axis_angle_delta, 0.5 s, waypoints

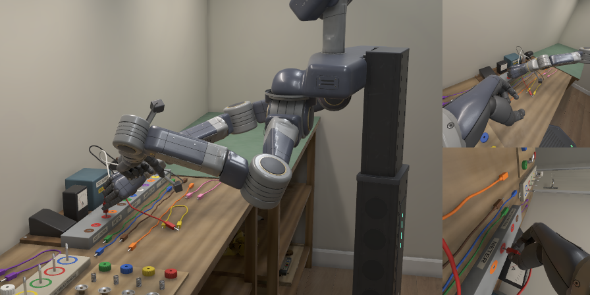R 610 253 69, 76 3 -65, -8 100 -5, 0, tips 17 35 124, 16 57 126, 7 45 63, -10 43 56, -22 42 51. L 356 419 241, -24 -67 -70, -94 34 0, 13, tips 15 -27 125, 15 -67 125, 6 -43 74, -10 -40 66, -21 -39 59. Base. Camera -427 1780 681, 40 -89 -24, -91 -41 0

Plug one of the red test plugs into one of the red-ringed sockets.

right position: 0.1 -0.5 -1.5; rotation: -0.26 0.96 -0.06 14.6; gripper: 0.0; thumb: 0.3 3.8 -2.1; index: 0.8 -4.0 -2.5; middle: 0.0 0.0 0.1; ring: -0.1 0.0 0.0; little: 0.0 0.0 0.0
left position: 0.0 0.0 0.0; gripper: 1.3; thumb: 0.1 0.0 0.0; index: 0.0 0.0 0.0; middle: 0.0 0.0 -0.1; ring: 0.0 0.0 -0.1; little: 0.0 0.0 0.0
base: 0.0 0.0 0.0
